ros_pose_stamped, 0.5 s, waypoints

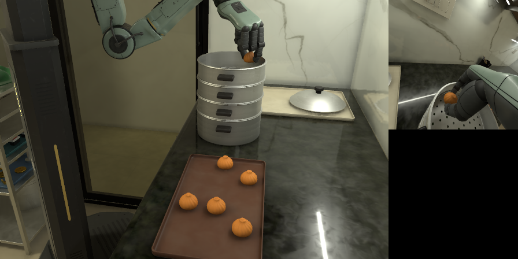R 446 -303 1064, 15 -2 -99, 4 -100 3, 16, tips 21 32 148, 20 80 150, 9 53 78, -13 50 69. Base. Camera -247 -1131 1336, 46 77 -44, 86 -52 0
pose: {position: {x: 0.4459, y: -0.3031, z: 1.0640}, orientation: {x: 0.997, y: 0.021, z: 0.074, w: 0.013}}
gripper: {position: 0.0160}
thumb: {thumb_x: 0.0206, thumb_y: 0.0317, thumb_z: 0.1485}
index: {index_x: 0.0205, index_y: 0.0802, index_z: 0.1499}
middle: {middle_x: 0.0085, middle_y: 0.0533, middle_z: 0.0780}
ring: {ring_x: -0.0133, ring_y: 0.0505, ring_z: 0.0689}
base: {forward: 0.0000, left: 0.0000, turn_left: 0.000}

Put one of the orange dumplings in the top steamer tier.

pose: {position: {x: 0.4450, y: -0.3027, z: 1.0262}, orientation: {x: 0.997, y: 0.021, z: 0.077, w: 0.009}}
gripper: {position: 0.0013}
thumb: {thumb_x: 0.0213, thumb_y: 0.0377, thumb_z: 0.1473}
index: {index_x: 0.0209, index_y: 0.0746, index_z: 0.1491}
middle: {middle_x: 0.0085, middle_y: 0.0534, middle_z: 0.0780}
ring: {ring_x: -0.0132, ring_y: 0.0497, ring_z: 0.0695}
